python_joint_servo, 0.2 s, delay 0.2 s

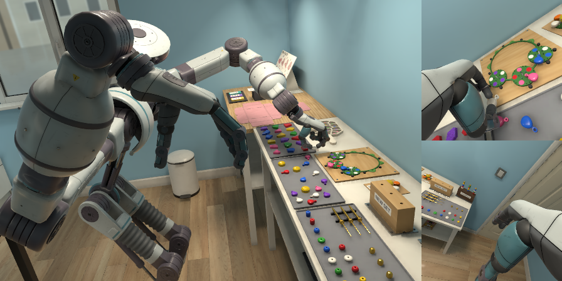R joints 16 82 65 97 87 -105 0, 475 -703 1299, 0 0 -100, 100 0 0, 119, tips 21 -14 152, 30 130 154, 6 130 155. L joints 137 41 -123 109 56 -64 95, 775 169 902, -1 1 -100, -97 -25 1, 6, tips 24 -38 134, 27 -74 135, 9 -56 79. Torso joints 409. Camera 611 -1231 1546, -19 91 -37, 98 15 -13
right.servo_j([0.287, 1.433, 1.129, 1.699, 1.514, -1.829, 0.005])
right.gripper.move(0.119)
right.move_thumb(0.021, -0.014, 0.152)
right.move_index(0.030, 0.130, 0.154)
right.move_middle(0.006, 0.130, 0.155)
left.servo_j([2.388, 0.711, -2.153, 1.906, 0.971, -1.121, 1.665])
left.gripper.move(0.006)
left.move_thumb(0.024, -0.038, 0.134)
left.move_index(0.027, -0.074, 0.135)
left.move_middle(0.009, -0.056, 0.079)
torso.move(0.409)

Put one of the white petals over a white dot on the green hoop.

right.servo_j([0.285, 1.430, 1.126, 1.701, 1.512, -1.827, 0.005])
left.servo_j([2.371, 0.746, -2.177, 1.698, 1.192, -0.672, 0.935])
left.gripper.move(0.000)
left.move_thumb(0.025, -0.046, 0.131)
left.move_index(0.028, -0.068, 0.133)
torso.move(0.412)
